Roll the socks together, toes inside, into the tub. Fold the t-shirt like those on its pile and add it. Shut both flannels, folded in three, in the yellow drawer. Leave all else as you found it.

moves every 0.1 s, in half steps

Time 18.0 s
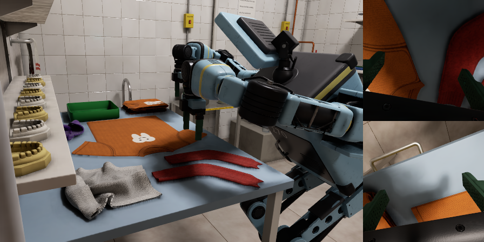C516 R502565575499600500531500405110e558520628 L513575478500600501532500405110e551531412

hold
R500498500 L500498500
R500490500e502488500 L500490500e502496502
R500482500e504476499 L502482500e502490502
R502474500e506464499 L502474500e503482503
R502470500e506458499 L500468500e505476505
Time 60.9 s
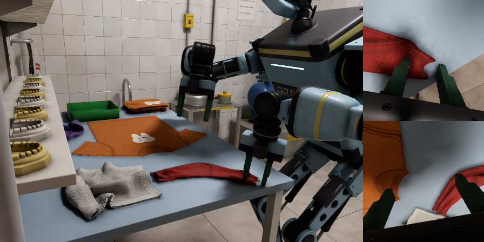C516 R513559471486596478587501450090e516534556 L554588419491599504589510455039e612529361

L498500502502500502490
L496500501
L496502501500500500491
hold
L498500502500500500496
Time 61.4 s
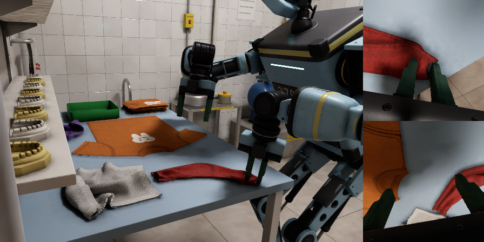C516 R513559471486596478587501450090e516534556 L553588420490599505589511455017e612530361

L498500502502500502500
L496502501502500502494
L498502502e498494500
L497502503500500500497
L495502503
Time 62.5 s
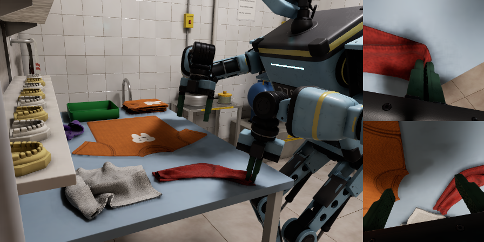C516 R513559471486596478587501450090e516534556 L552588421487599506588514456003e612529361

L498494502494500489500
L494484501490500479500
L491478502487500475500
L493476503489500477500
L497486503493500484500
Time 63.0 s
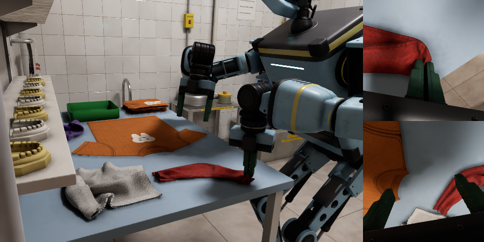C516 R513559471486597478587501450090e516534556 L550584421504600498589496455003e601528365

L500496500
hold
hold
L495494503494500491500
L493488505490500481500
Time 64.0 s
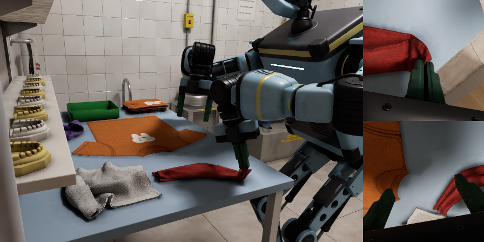C516 R513559471486597478587501450090e516534556 L547579423529594485584467457003e584522375

L488494508489500477500e453466537
L486496507489500477500e452472543
L486496507489500477500e456474544
L487496505489500477500e455476550
L486496507489500477500e459478550
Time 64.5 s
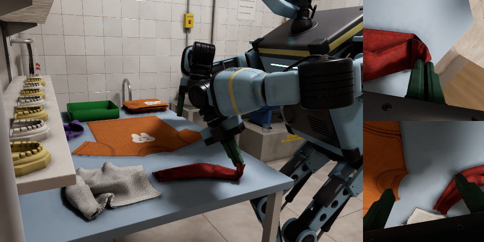C516 R513559471486597478587501450090e516534556 L544578425549584475575445462003e572514386

L486500507490500479500e463482549
L487506505490500481500e467488548
L489510506492500482500e469494549
L489512506492500482500e468494554
L487512505490500481500e472502555
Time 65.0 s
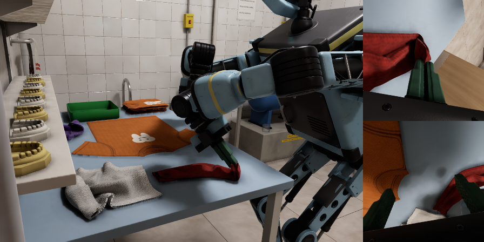C516 R513559471486597478587501450090e517534556 L541580426563571469563430468003e562511400

L489510506491500484500e475506552
L493506505496500491500e485504532
L498500502498500498500
hold
hold
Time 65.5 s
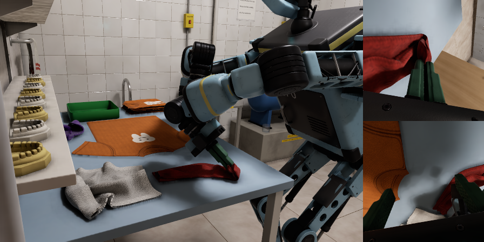C516 R513559471486596478587501450090e516534556 L539581427568565466558424471003e559511407

L491508502
L484514507
L482516508
L484512509500500500510
L493504505500500500507
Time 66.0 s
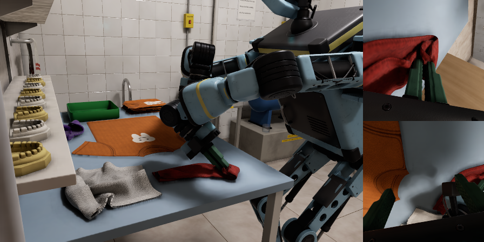C516 R513559471486597478587501450090e516534556 L535584429568564466558424471013e558515412

L502496498500500500508
L505492495
L505490497500500500510
L493488505500500502500
L481486510501500504503
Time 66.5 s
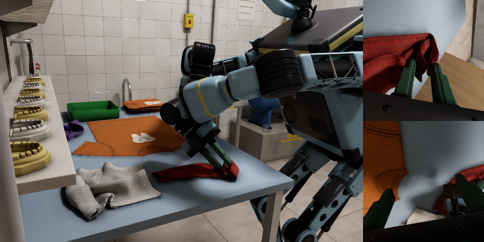C516 R513559471486596478587501450090e516534556 L535582429568565466558424471024e558513411

L474484515
L475484513503500505505
L484486507508500512500
L493484503510500521504
L498482502511500525500
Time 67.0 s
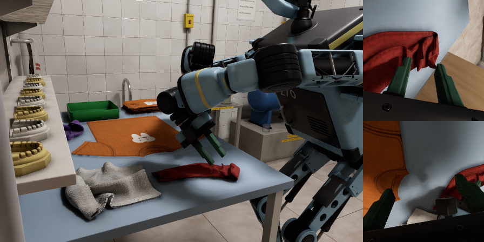C516 R513559471486596478587501450090e516534556 L531578431562573469565431467035e558509410

L498480502511500525505
L498480502511500523500
L498482502511500523505
L496482501513500523500e525468460
L496482501511500523500
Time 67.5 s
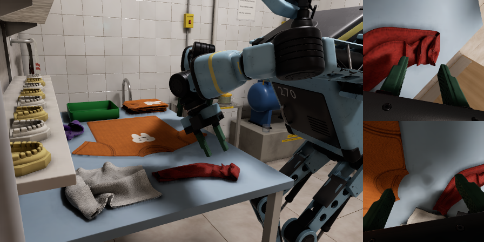C516 R513559471486596478587501450090e516534556 L530573432543587478578451461045e564501399

L498488502507500514500
hold
hold
L500500500500500500500
hold
L507500497503500507500
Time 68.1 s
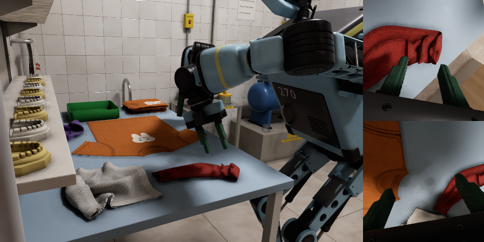C516 R513559471486596478587501450090e516534556 L529571432538591481581458459045e566498396

L518502492507500516500
L527502487511500523500
L529502488513500525500
L529500490513500527500
L527500489513500527500
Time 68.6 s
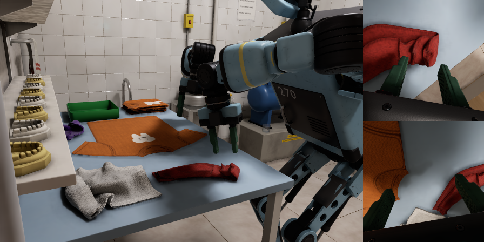C516 R513559471486596478587501450090e516534556 L536571429518598490587479456045e578496382

L527500489513500525500
L529500490513500525500
L526504491511500523500
L522512490510500519500
L521520490509500514500
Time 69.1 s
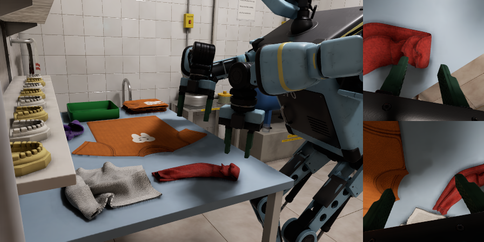C516 R513559471486596478587501450090e516534556 L543572427496600501589504455045e593498369

L521522490507500514500
L521520490507500516500e541510478
L519520490507500516500e546512475
L509520494506500511500
L495524503
